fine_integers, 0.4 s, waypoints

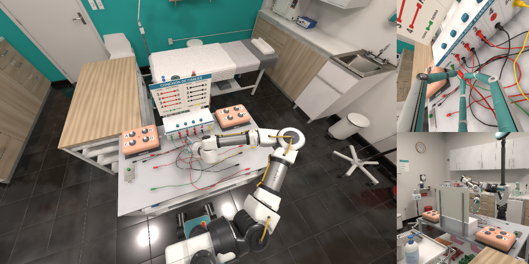R 601 -69 136, 70 31 -64, -59 -25 -76, 14, tips 0 -22 199, 8 5 200, -8 4 201. Base. Camera 144 -26 975, 53 -15 -84, -27 -96 0
60060,-6930,13572,-19589,12866,-5884,1403,0,-2234,19922,759,464,20033,-787,440,20059,0,0,0

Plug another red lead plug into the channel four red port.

67297,-20609,10239,-17340,16638,-7666,6,0,-2239,19918,-109,389,19747,57,353,19792,-1,-2,0
